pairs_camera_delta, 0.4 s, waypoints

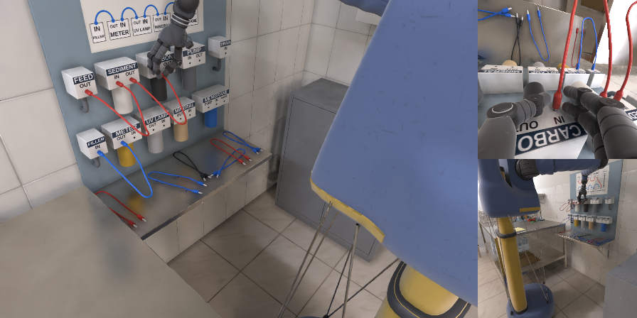R -285 -322 1178, -43 79 43, -56 14 -82, 18, tips 0 -21 176, 15 19 178, -15 19 178. Base. Camera 1644, 4 -82 -57

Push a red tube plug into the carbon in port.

position x=+2 y=+1 z=-1 rotation rx=+0.1 ry=+0.8 rz=+0.5 grip=+5 thumb thumb_x=+0 thumb_y=-3 thumb_z=+0 index index_x=+0 index_y=+4 index_z=+0 middle middle_x=+0 middle_y=+4 middle_z=+0 | base forward=+0 left=+0 turn_left=+0.0
